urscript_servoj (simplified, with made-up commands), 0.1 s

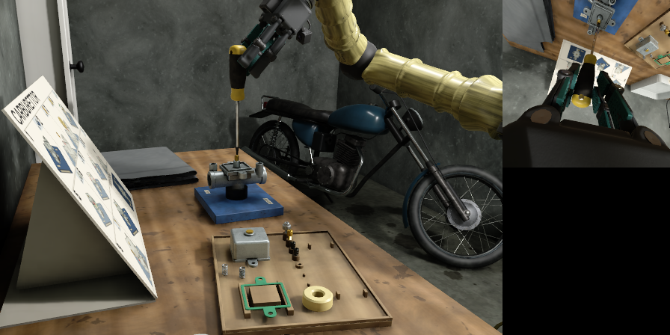R joints 110 62 104 121 87 82 -138, 683 -228 1114, 63 21 -75, -33 94 -1, 32. Torso joints 449. Camera 746 655 1164, -8 -96 -28, -100 8 1
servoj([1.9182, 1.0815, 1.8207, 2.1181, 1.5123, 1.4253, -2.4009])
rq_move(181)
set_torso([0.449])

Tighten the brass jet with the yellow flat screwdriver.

servoj([1.9173, 1.0827, 1.8193, 2.1227, 1.5046, 1.4215, -2.3991])
rq_move(255)
